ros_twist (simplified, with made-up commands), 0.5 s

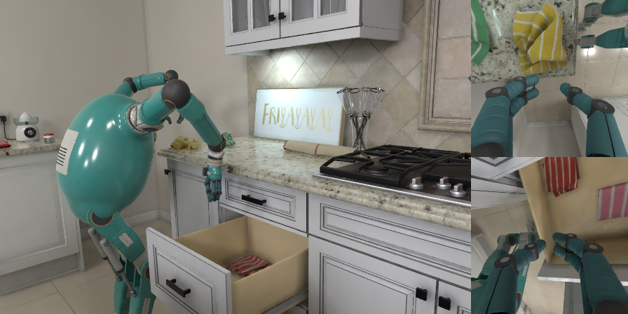R 236 -399 795, -1 24 -97, -13 -96 -24, 10, tips 0 -14 145, 12 13 147, -12 13 146. L 397 183 1059, 0 -1 -100, -100 8 0, 33, tips 0 26 145, 12 -24 146, -12 -24 146. Base. Camera -569 -1666 1242, 58 79 -19, 80 -60 -3

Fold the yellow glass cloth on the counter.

right_twist: {linear: {x: 0.064, y: 0.070, z: 0.203}, angular: {x: -0.25, y: -0.10, z: 0.58}}
right_gripper: {position: 0.010}
right_thumb: {thumb_x: 0.000, thumb_y: 0.000, thumb_z: 0.000}
right_index: {index_x: 0.000, index_y: 0.000, index_z: 0.000}
right_middle: {middle_x: 0.000, middle_y: 0.000, middle_z: 0.000}
left_twist: {linear: {x: 0.000, y: 0.000, z: 0.000}, angular: {x: 0.00, y: 0.00, z: 0.00}}
left_gripper: {position: 0.033}
left_thumb: {thumb_x: 0.000, thumb_y: 0.000, thumb_z: 0.000}
left_index: {index_x: 0.000, index_y: 0.000, index_z: 0.000}
left_middle: {middle_x: 0.000, middle_y: 0.000, middle_z: 0.000}
cmd_vel: {linear: {x: 0.000, y: 0.000}, angular: {z: 0.000}}
